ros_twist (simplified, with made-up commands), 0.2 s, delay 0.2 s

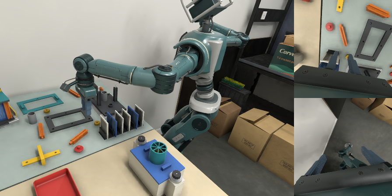R 101 -469 217, 0 0 -100, -98 -18 0, 110. L 369 588 133, 0 0 -100, 86 -52 0, 32. Base. Camera -96 1148 613, 29 -82 -49, -91 -39 11

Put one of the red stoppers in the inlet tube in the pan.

right_twist: {linear: {x: 0.000, y: 0.000, z: 0.000}, angular: {x: 0.00, y: 0.00, z: 0.00}}
right_gripper: {position: 0.110}
left_twist: {linear: {x: -0.052, y: 0.149, z: -0.107}, angular: {x: 0.01, y: 0.04, z: -0.05}}
left_gripper: {position: 0.032}
cmd_vel: {linear: {x: 0.000, y: 0.000}, angular: {z: 0.00}}
